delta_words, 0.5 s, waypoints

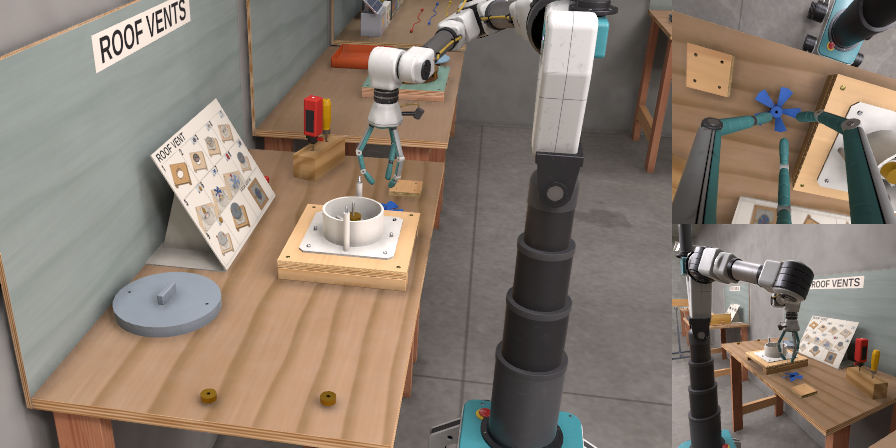R 121 751 1814, 0 100 -1, -43 0 -90, 43, tips 0 -28 200, 25 14 200, -24 14 200. Base. Camera 850, 0 43 90, 100 0 0

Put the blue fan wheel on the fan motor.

R left 2 down 76 away 15 cw 1 close 1t500500500i500500500m500500500 B500500500
